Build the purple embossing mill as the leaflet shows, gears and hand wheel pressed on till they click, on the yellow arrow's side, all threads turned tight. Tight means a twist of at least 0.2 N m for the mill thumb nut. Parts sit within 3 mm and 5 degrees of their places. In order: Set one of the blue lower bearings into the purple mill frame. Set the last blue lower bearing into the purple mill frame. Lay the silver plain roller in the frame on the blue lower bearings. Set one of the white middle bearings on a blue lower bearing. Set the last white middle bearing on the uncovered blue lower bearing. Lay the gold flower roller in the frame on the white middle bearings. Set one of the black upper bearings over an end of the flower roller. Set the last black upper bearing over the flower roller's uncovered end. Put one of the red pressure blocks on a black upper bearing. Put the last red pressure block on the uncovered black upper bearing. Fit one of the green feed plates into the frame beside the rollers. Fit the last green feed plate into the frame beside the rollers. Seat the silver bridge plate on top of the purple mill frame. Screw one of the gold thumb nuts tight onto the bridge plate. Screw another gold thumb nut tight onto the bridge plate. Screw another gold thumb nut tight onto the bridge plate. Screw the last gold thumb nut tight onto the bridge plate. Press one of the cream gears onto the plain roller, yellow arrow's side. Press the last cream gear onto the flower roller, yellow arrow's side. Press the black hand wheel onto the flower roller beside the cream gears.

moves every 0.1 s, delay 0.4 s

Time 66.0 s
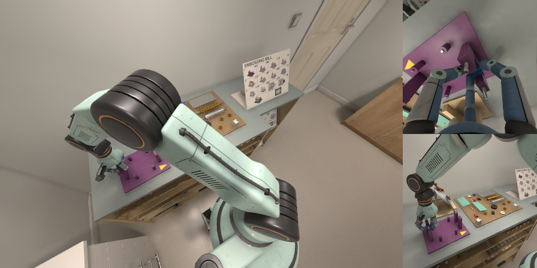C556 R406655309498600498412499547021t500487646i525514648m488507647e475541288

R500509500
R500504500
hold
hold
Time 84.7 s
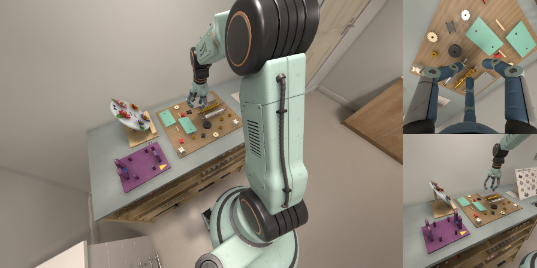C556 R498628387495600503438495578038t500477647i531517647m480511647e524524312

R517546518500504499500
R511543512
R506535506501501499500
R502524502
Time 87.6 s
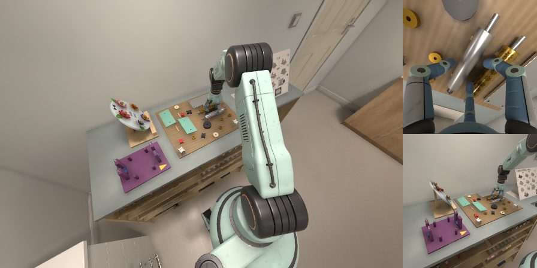C556 R520664409500600500450500587060t500460646i532518647m468519646e529550338

hold
hold
Rt500510501i494497501m506497501
hold
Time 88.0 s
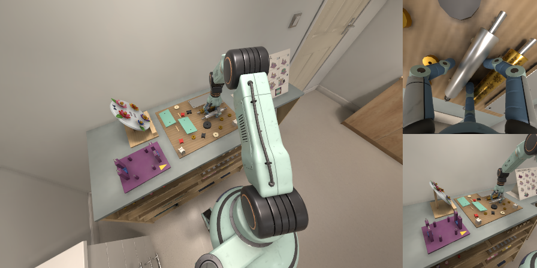C556 R520668409500600500450500586060t500460646i532518647m468519646e529553340

Rt500510501i494496501m506497501
Rt500511499i493496500m507496500
Rt500513498i492495499m508495499
Rt500514497i491495498m508495499
Rt500515496i492494498m508493498
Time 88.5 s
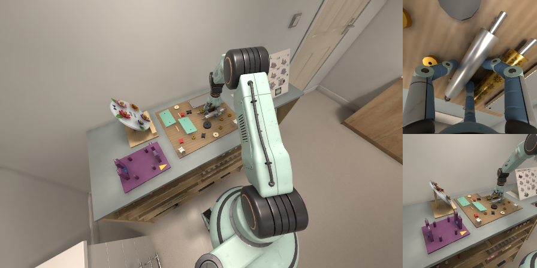C556 R520668409500600500450500586050t500468647i529517647m471517647e529553340

Rt500516495i495494499m505493499
Rt500518493i497494499
Rt500519491i498494499m502493499
Ri499494499
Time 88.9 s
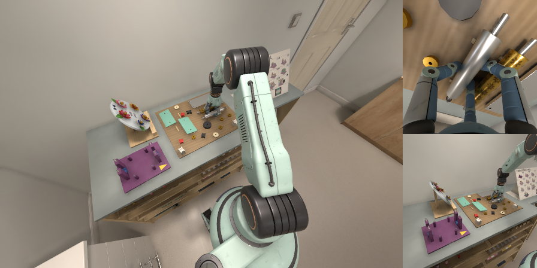C556 R520668409500600500450500586039t500474648i523516648m477516648e529553340

hold
R499499501
R499495501
R499489501
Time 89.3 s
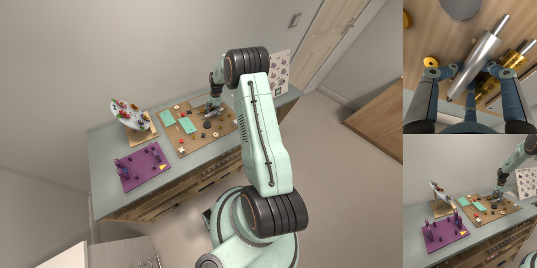C556 R520668409500600500450500586037t500476647i522517648m478517649e529553340

R500482501
R501477500
R500478499
R500482500
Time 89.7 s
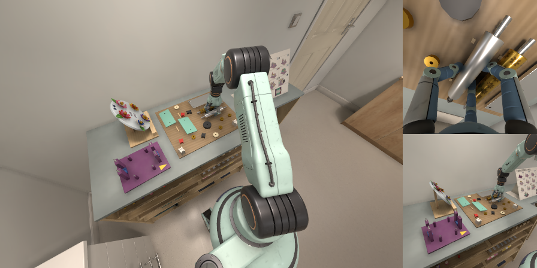C556 R520667409500600500450500586037t500478647i522518649m478518649e529552340

R500490500
hold
hold
hold
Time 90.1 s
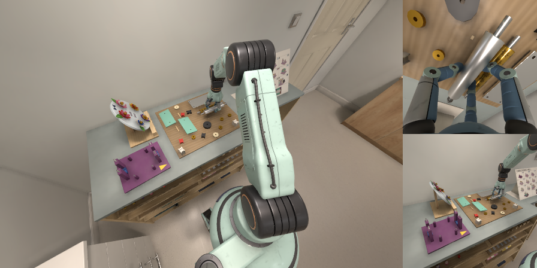C556 R520658409500600500450500586037t500478646i522518649m478518649e529548337

R492493493
R483487485
R473482475
R465479467
R460477463
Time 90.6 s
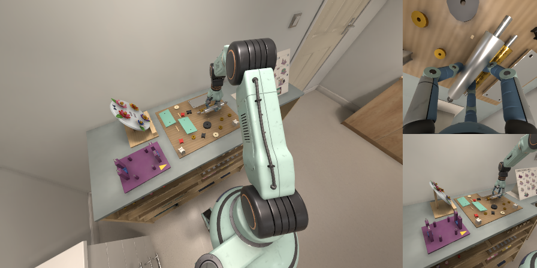C556 R520657409500600500450500586037t500478646i522518649m478518649e529547336

R459477462499499500500
R459476461
R459476462
R459476462
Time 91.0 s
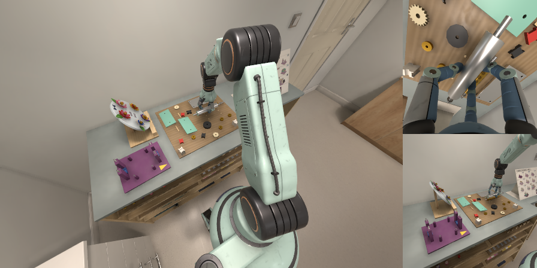C556 R507649397500600501450499586037t500478646i522518649m478518649e525538328

R459477462
R458479462
R457481460499499500500
R457488460
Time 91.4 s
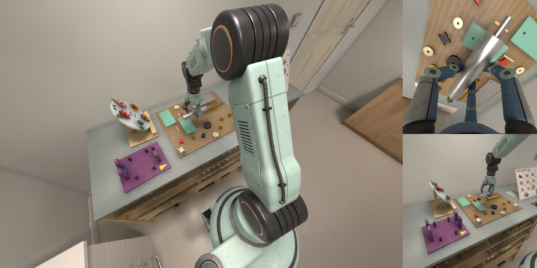C556 R488639380501600500449500586037t500478646i522518649m478518649e518528316

R456496459
R455501459500499501500
R455503460
R455503459
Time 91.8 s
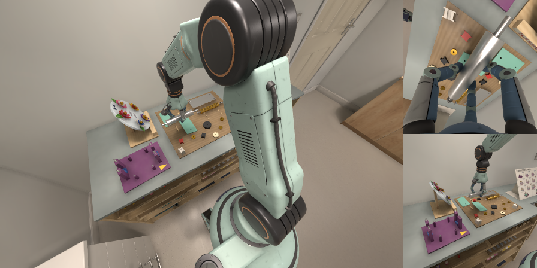C556 R470631363501600500448500586037t500478646i522518649m478518649e513522304

R455504459
R455503459499499500500
R456504459
R459503462
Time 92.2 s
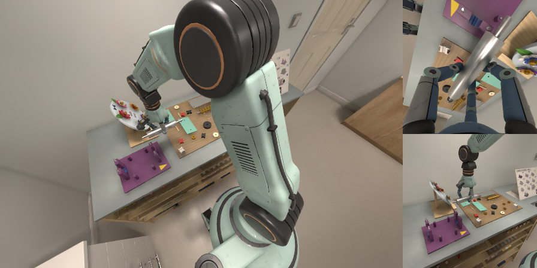C556 R452631347501600501448500585037t500478646i522518649m478518649e506521297

R463504466
R476511479
R490517491
R497519498
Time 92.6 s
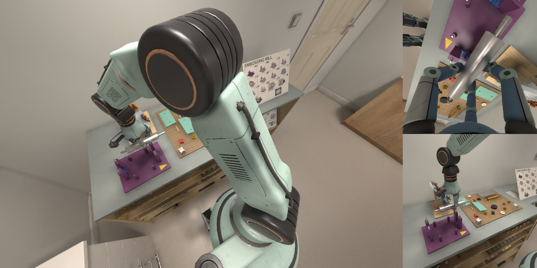C556 R433633329502600501447500585037t500478646i522519649m478518649e496524292

R499517500
R500510500
hold
hold
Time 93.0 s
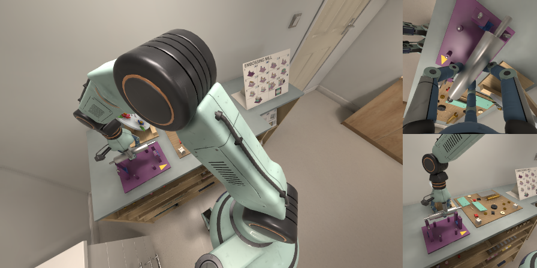C556 R421639319501600500447500585037t500478646i522519649m478518649e488529290

hold
hold
R501505500
R502511500500499501500
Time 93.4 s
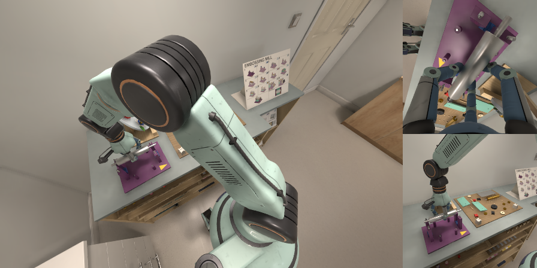C556 R421643319501600500447500585037t500478646i522519649m478518649e487531291

R502516500
R501518500
R500520500
R500520500
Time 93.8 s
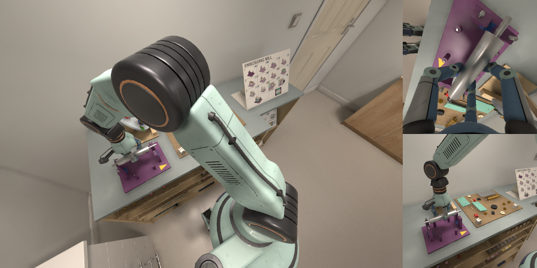C556 R421645319501600500447500585037t500478646i522519649m478518649e486531291

R500518500
R500515500
R501508500
R501502500
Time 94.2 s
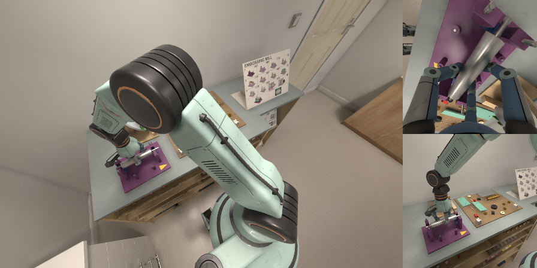C556 R422654319500600500446500584037t500478646i522519649m478518649e483534292

hold
hold
hold
R499500500499500499500
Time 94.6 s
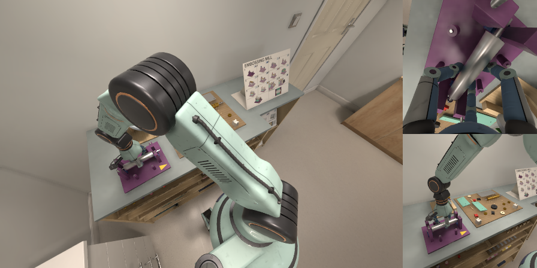C556 R422659319500600500446500584037t500478646i522519649m478518649e481537294

R499502500
R500504500
R500505500
R500506500
R500506500
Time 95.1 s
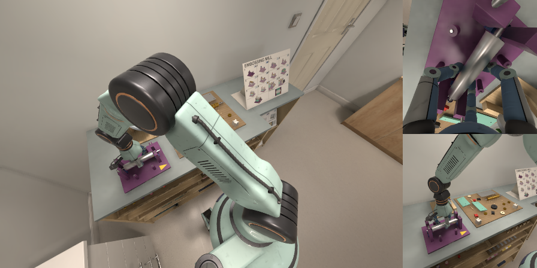C556 R422659319501600500446501584037t500478646i522519649m478518649e480538294

R500506500
R500505500
R500502500
hold
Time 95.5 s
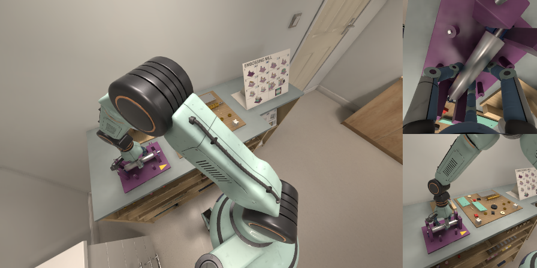C556 R422662319501600499446501584037t500478646i522519649m478518649e479539294

hold
Rt500490500i508504500m492504500
Rt500492499
Rt500493498i507504500
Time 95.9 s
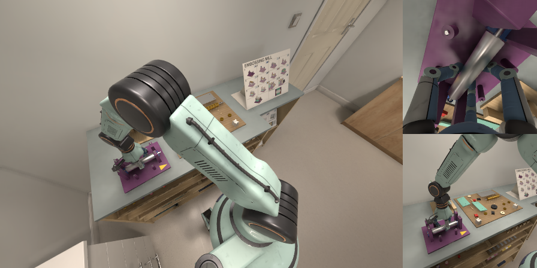C556 R422665319501600499446501584037t500478646i522519649m478518649e478541295

R500501499t500490499i506503499m494504499
Rt500489501i503499499m497500499
Rt500492502i502497499m498498499
Ri501497499m499496499
Ri501498499
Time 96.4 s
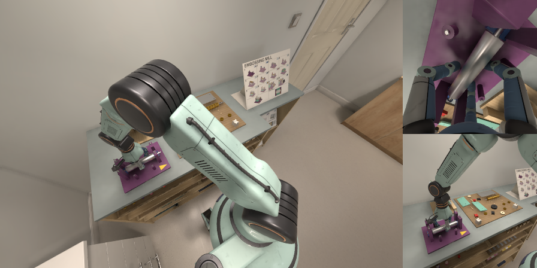C556 R421664319501600499446501584052t500471645i529522649m471522649e478541295

Ri501497499m500498499
Ri501496498m499498498
Ri501495498m499497498
hold
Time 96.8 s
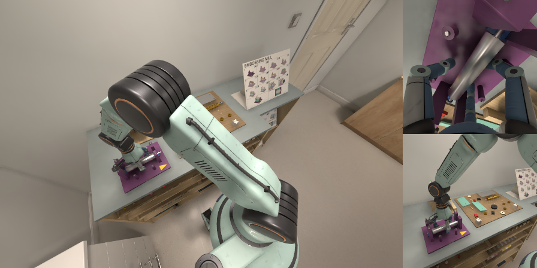C556 R421665319501600499446501584061t500461647i532521648m468521648e478541295

R501497500i501495500
R501487499i501496501m499497501
R501475499i500496502
R501464499
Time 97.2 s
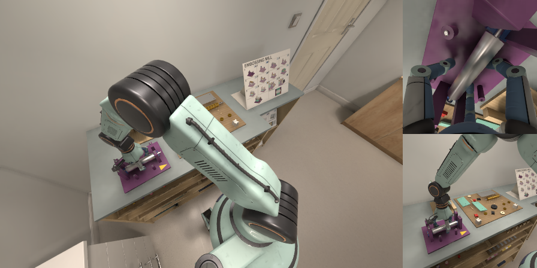C556 R421665319501600499446501584061t500461647i532519646m468519646e478541295

R501456500i499502500m501502500
R504452502
R510454505500499499500
R525460513500497499500
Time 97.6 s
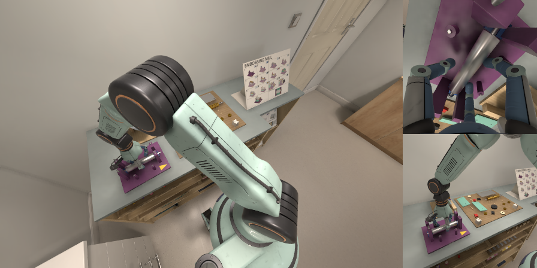C556 R422659319501600499446501584060t500461647i534517647m467517646e480538294

R539468520500495500500
R546471523500494500500
R546472524500494499500
R545472524500494499500
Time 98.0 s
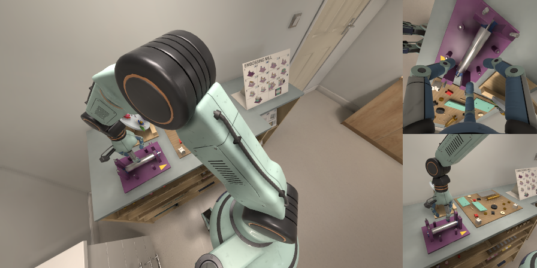C556 R424639320501600500445501584060t500461647i532518647m468519647e490528290

R547472524500494499500
R549476524500494499500
R550481525500494499500
R550488526500494499500
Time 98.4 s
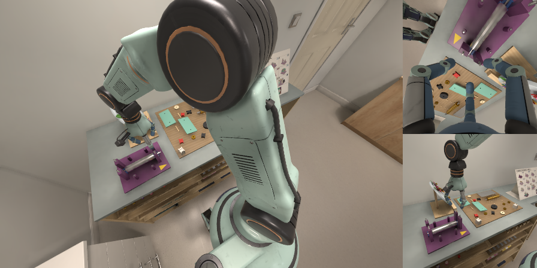C556 R442626329500600500439500579060t500461647i533519647m468519647e505518289

R552495527500494499500
R553499528501494499500
R554500528501493499500
R553501527500493499500
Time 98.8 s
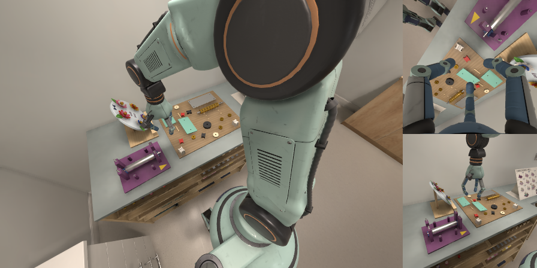C556 R463615340500600500432500573060t500461647i533519647m468519647e519512286

R553501528500493499500
R552502528501494499500
R552504527501494499500
R551512527501494499500
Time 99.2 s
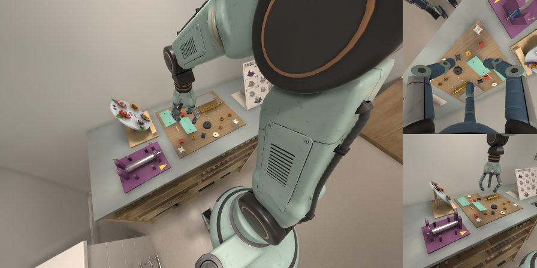C556 R486613351500600500425500566060t500461647i533519647m468519647e527510286

R549521526501494499500
R547529525500494499500
R544534524500494499500
R543536523501495499500
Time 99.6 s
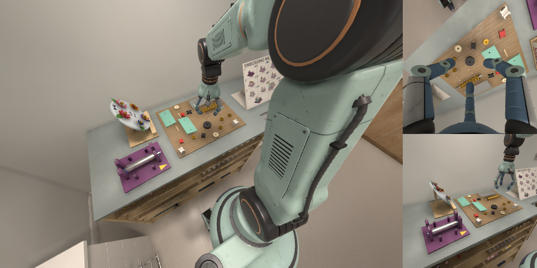C556 R507614362500600500419500559060t500461647i533519647m468519647e532511289

R543536522501495499500
R543536522501495499500
R542536522501495499500
R535535518501495500500
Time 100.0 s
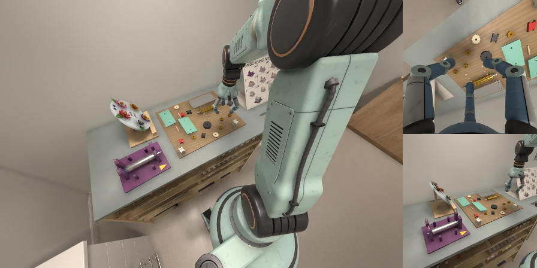C556 R530625373499600499414500550060t500461647i533519647m468519647e536515301

R526533514
R514528508501498499500
R504522502
R499513500
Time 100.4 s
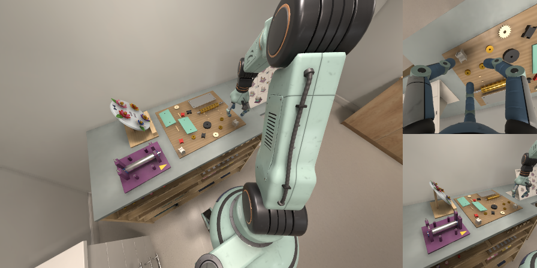C556 R547638382500600500410500544060t500461647i533519647m468519647e542523315

hold
hold
hold
Rt500508502m505497502
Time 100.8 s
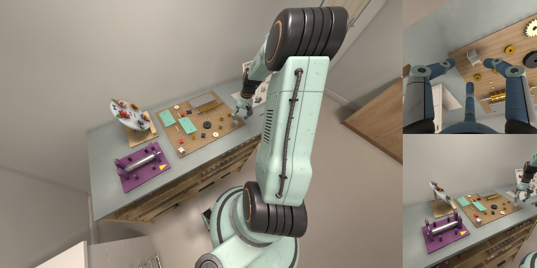C556 R556652386500600500408500540060t500461647i533519647m468519647e546530323

Rt500506503
Rt500507502m505497502
Rt500511500m505497501
Rt500512499m506496501
Rt500513499m507496500
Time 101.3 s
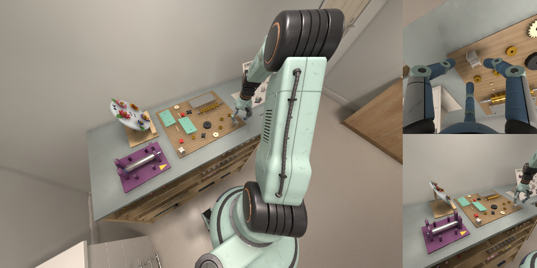C556 R556654386500600501408500540059t500462647i533519647m468519647e546531324

Rt500511498m508495499
Rt500508498m509495498
Rm509495498
hold
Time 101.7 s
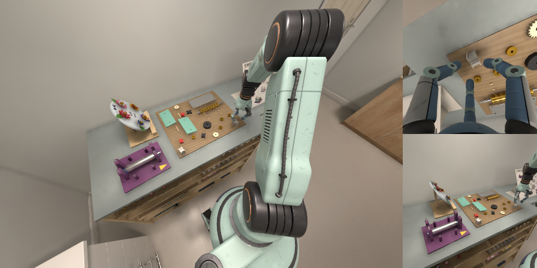C556 R556654386500600501408500540045t500475649i533519647m475515649e546530324

hold
hold
R502509501
R503517503499501500500
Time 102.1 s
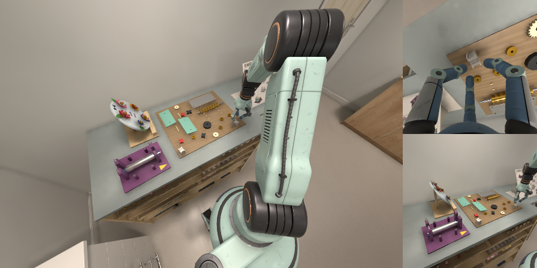C556 R556654386500600501408500540031t500486647i533519647m484509648e546530324

R502519503
R501517502
R500516500
R500513499
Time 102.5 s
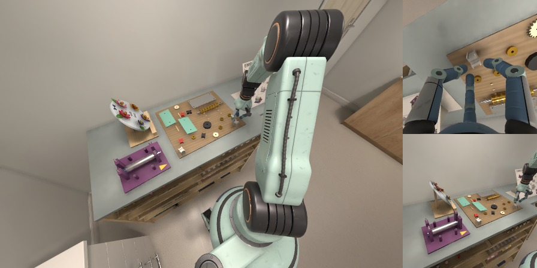C556 R556655387500600501408500540028t500486647i533519647m488507647e546531325

R500508500
hold
hold
hold
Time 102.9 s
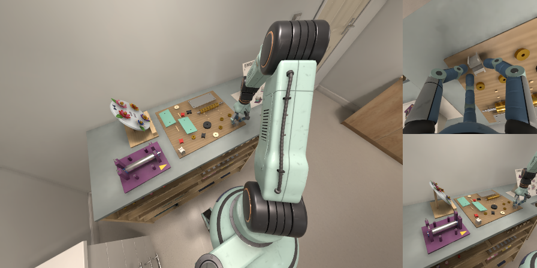C556 R557663387500600500409500541028t500486647i533519647m488507647e547536329

Ri496498500
hold
hold
Ri496498500
Ri496498500
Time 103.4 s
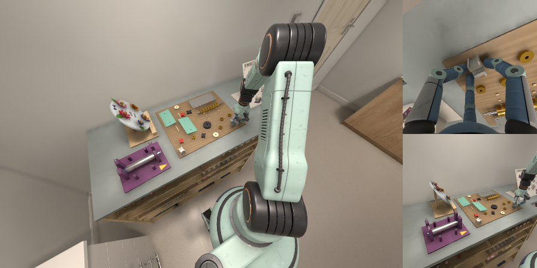C556 R557665387500600500409500541028t500486647i532519647m488507647e547537330

Ri496497500
Ri496497500
Ri496497500
Ri495497499m501499499
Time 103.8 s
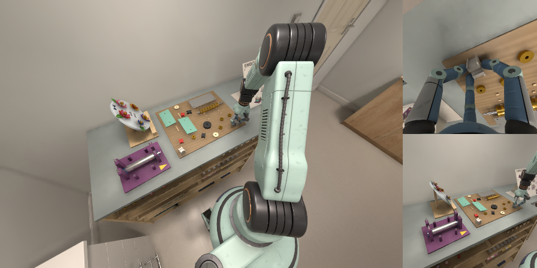C556 R557665387500600500409500541024t500486647i528516647m488507647e547537330

Ri495497499
Ri494497498m502500498
Rt500501500i493496498m503501499
R500499500t500502500m504501499
R500495500m504502500
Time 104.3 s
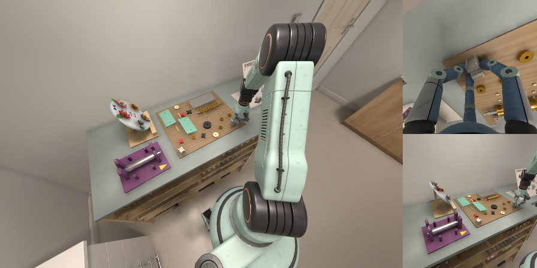C556 R557665387500600500409500541022t500486647i525515648m488507647e547537330

R500489500
R500483500
R500479499
R500480499
